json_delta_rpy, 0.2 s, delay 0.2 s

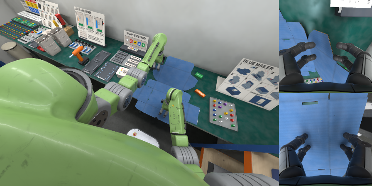R 399 -37 17, -1 0 -100, -100 0 1, 93, tips 18 -54 147, 18 55 146, -18 51 147, -18 -54 146. L 695 152 134, 10 -14 -99, 99 0 10, 48, tips 18 32 131, 18 -32 131, -18 -32 131, -18 28 130. Base. Camera 92 31 756, 41 22 -88, 46 -89 0

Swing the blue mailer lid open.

{"right": {"position": {"x": -0.1, "y": -0.9, "z": 0.6}, "rotation": {"roll": -0.1, "pitch": 0.7, "yaw": -0.1}, "middle": {"middle_x": 0.0, "middle_y": 1.7, "middle_z": 0.0}, "ring": {"ring_x": 0.0, "ring_y": -1.2, "ring_z": 1.1}}, "left": {"position": {"x": -19.7, "y": 0.4, "z": 13.4}, "rotation": {"roll": 0.2, "pitch": -1.8, "yaw": 0.0}, "ring": {"ring_x": 0.0, "ring_y": 2.2, "ring_z": 0.2}}}
